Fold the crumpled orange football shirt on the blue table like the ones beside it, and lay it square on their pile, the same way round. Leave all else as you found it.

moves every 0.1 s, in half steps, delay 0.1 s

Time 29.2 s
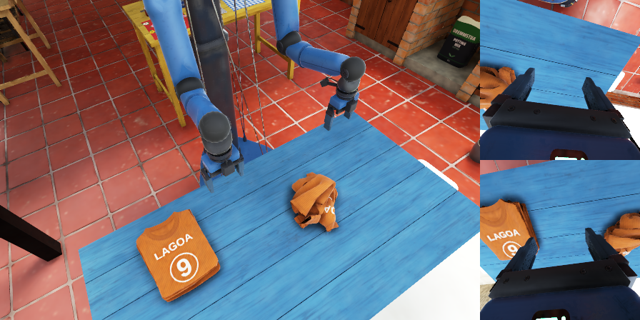C552 R477674366500600500584500555094e448641436 L579691441500600500584500555094e537645507

hold
B502500500
B508500500
B516500500
B523500500
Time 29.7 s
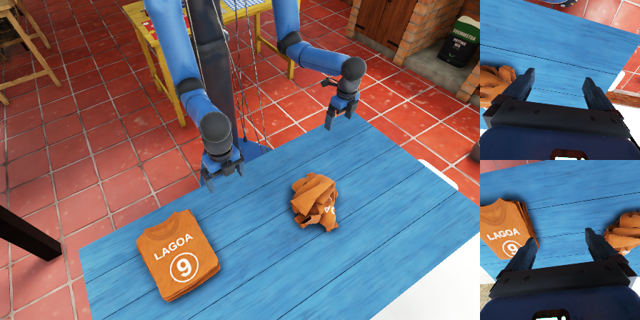C552 R477674365500600500584500555094e448641435 L580691439500600500584500555094e538645506

B528500500
B530500501
B529500501
B525500500
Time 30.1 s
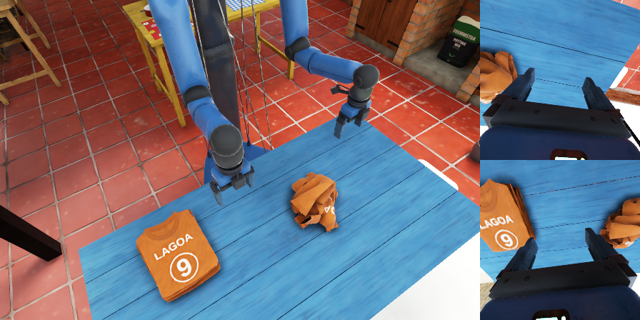C552 R485675354500600500584500555094e455641425 L588692428500600500584500555094e544645497

B520500500
B513500500
B506500500
hold
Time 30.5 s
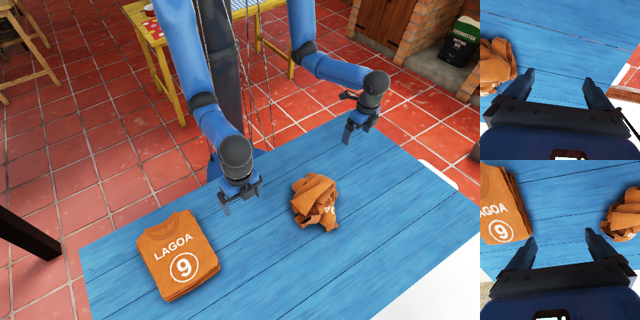C552 R489675347500600500584500555094e460641417 L592692422500600500584500555094e549645489

hold
hold
hold
hold
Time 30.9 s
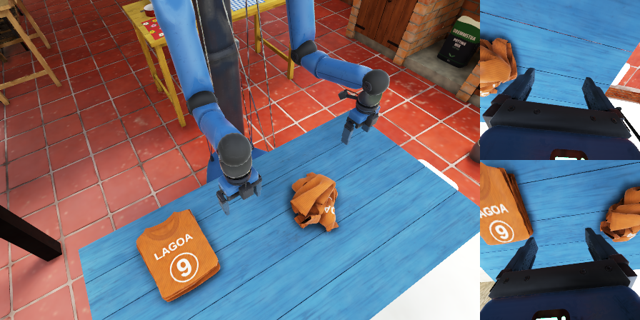C552 R489674348500600500584500555094e460641417 L591691422500600500584500555094e549645489

R527504504500484500497
R550506512500468500500 L500500500
R557506517500464500500
R556506515500464500500
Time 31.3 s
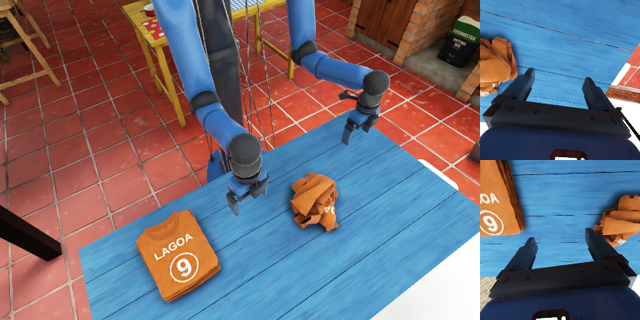C552 R496676349500600500574500567094e462641417 L592691422500600500584500555094e549645489

R555506513500464500493
R552508513500464500490
R550510512500464500500
R550508512502464499497
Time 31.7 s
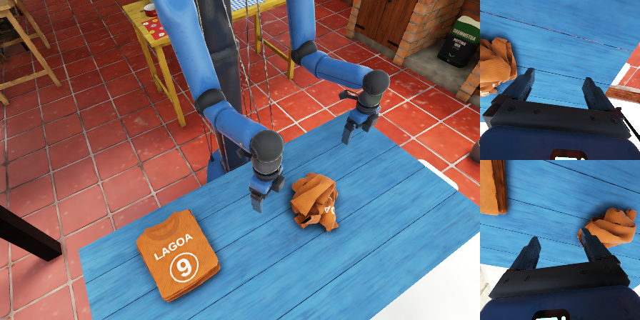C552 R508677352499600500553500585081e467640417 L592691422500600500584500555094e549645489

R550508512501464497500
R548508511499466498496
R547508512500466500500
R544508511500464500497
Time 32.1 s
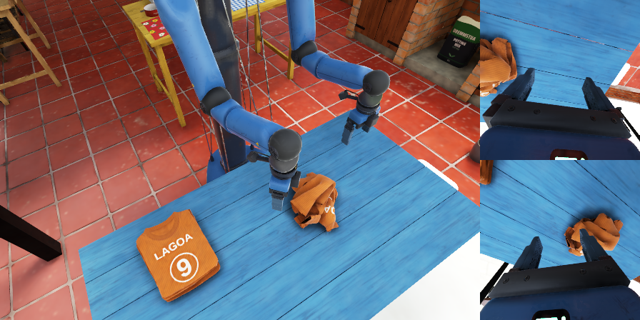C552 R519679354500600500528500596074e471638417 L592691422500600500584500555094e549645489

R541510511500464500500
R541510511500464500497
R540508509500464500500
R538510510500464500496
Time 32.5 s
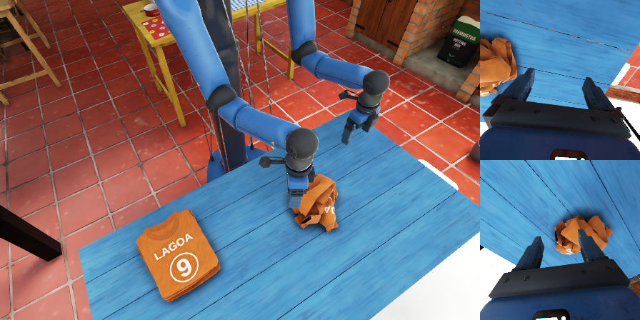C552 R529682357499600500500500600068e476636416 L592691422500600500584500555094e549645489

R537510511499464498500
R533508509501464497497
R533510509502464499500
R532510507500466500497
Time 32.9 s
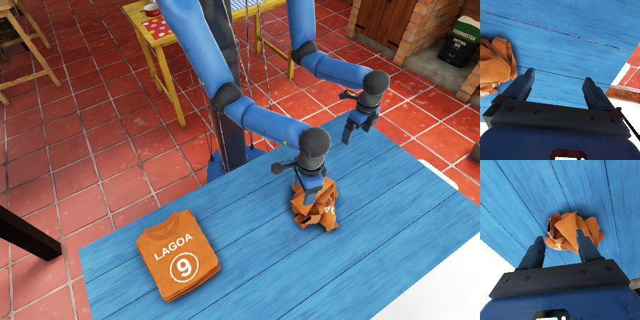C552 R536684359500600500472500596061e480634415 L592691422500600500584500555094e549645489

R529510507500472500500
R528510510500478500496
R527510508500480500500
R526512506499480498497
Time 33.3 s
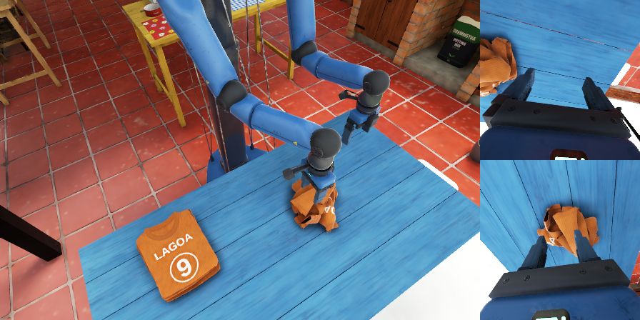C552 R543686361500600500453499588054e484632414 L592691422500600500584500555094e549645489

R526512506499482498500
R524512507500482500496
R523512506500480500500
R522512507500480500496
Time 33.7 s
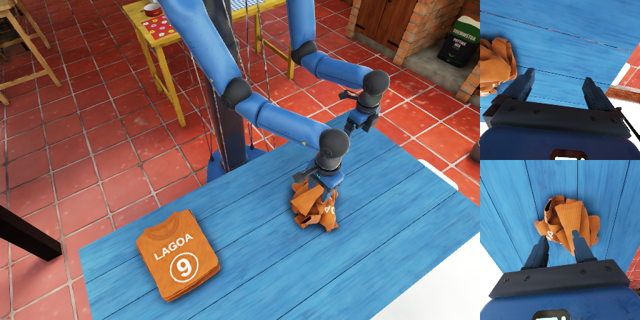C552 R549689362500600500440500580047e488630414 L592691422500600500584500555094e549645489

R521512505500482500500
R519512504500482500497
R518514505500480500500
R516512506499482498500
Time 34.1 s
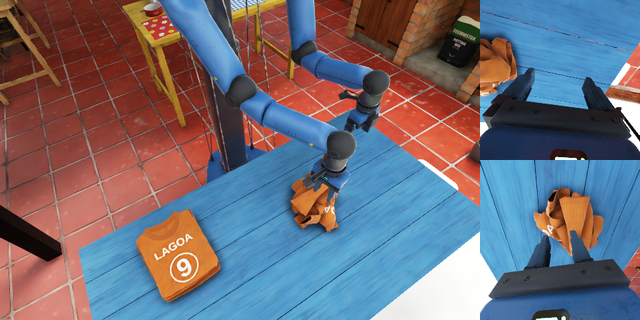C552 R553692363499600500429499571040e491628413 L592691422500600500584500555094e549645489

R508506504499488498500
R501502502
hold
hold
hold
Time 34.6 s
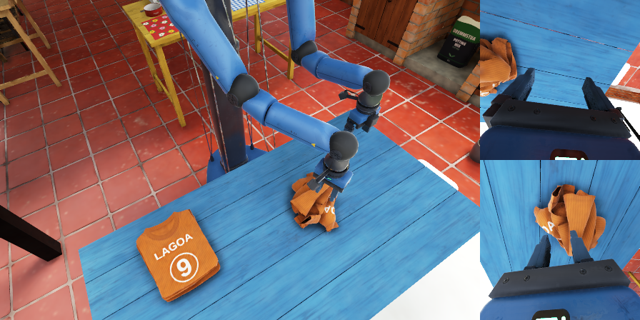C552 R555694364500600500424500565040e493627413 L592691422500600500584500555094e549645489

hold
R501510502500500500496
R501522502500500500492
R501524502
R501522502500502500495
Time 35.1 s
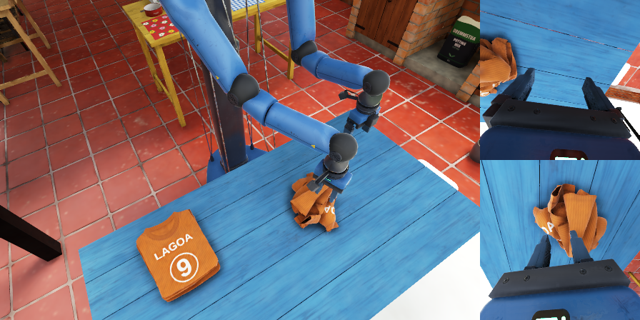C552 R555697364500600500424500565032e493626413 L592691422500600500584500555094e549645489

R504522502
R503520501502500499497
R501518502
R500516500
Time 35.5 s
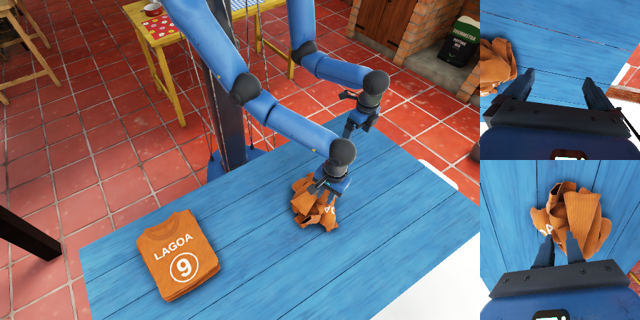C552 R556701364500600500425500566026e494625412 L592691422500600500584500555094e549645489

R500516500
R500516500
R500514500
R500512500
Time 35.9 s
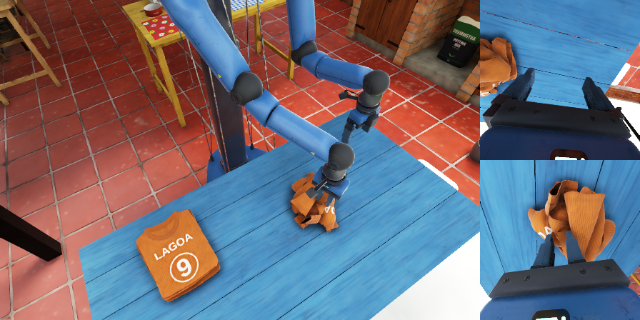C552 R556705364500600501425500566026e495624411 L592691422500600500584500555094e549645489

R500512500
R500512500
R498510501
R500508500
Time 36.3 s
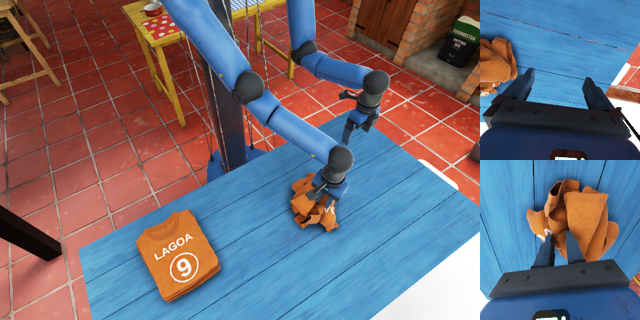C552 R556708364500600501425500566026e496622410 L592691422500600500584500555094e549645489

hold
R500500500
hold
hold
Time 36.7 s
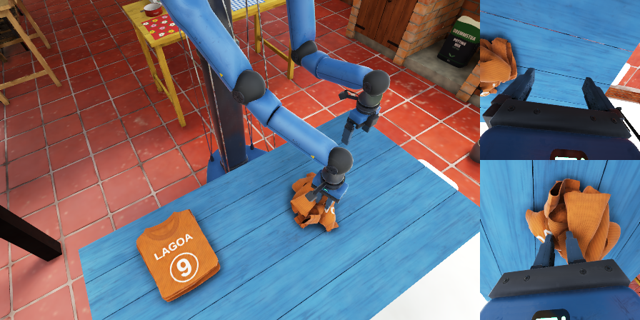C552 R556709364500600501425500566026e497622410 L592691422500600500584500555094e549645489

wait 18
R500500500500500500493
hold
R501502502
hold
hold
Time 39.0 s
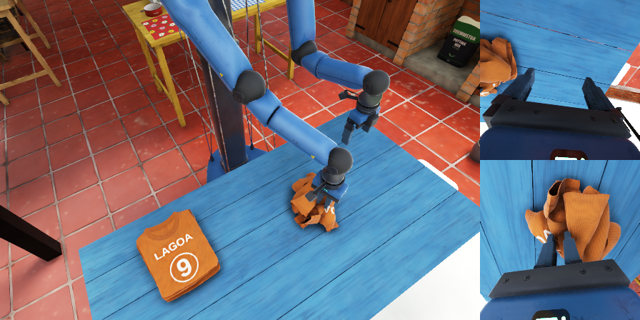C552 R556710364500600501424500566019e497622410 L592691422500600500584500555094e549645489

R500498500500500500492
hold
R500500500
R500500500500500500497
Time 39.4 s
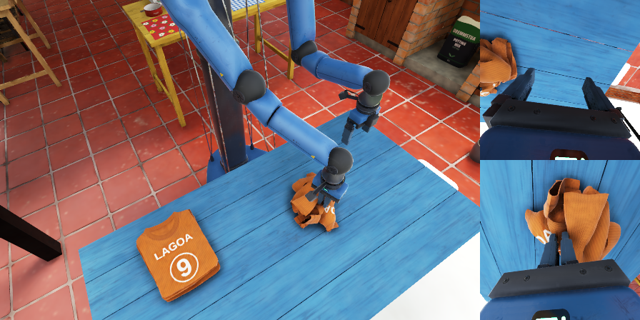C552 R556709364500600501424500566011e497622410 L592691422500600500584500555094e549645489

R500500500
hold
R500500500
R500500500500500500495
hold
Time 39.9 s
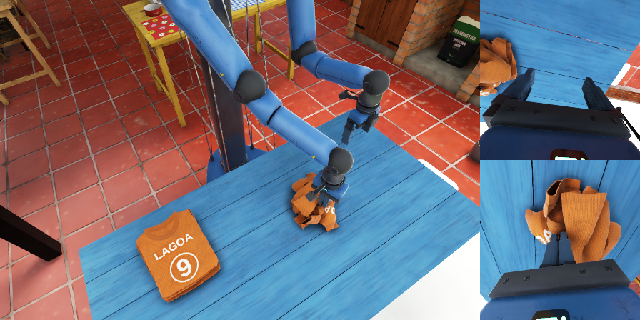C552 R556710364500600501424500566003e498621409 L592691422500600500584500555094e549645489

hold
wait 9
R498500501
hold
hold
